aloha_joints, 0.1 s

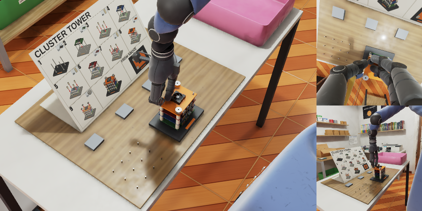R joints 130 19 -117 127 -56 23 -107, 556 11 147, -1 2 -100, 54 -84 -2, 4, tips 0 -14 176, 15 13 178, -15 13 178. Torso joints 555. Camera -79 463 1088, 51 -35 -78, -57 -82 0
[2.271, 0.323, -2.047, 2.212, -0.978, 0.401, -1.861, 0.03, 0.000, -0.014, 0.176, 0.015, 0.013, 0.178, -0.015, 0.013, 0.178, 0.555]

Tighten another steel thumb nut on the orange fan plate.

[2.296, 0.310, -2.076, 2.210, -0.946, 0.418, -2.287, 0.03, 0.000, -0.014, 0.176, 0.015, 0.013, 0.178, -0.015, 0.013, 0.178, 0.555]
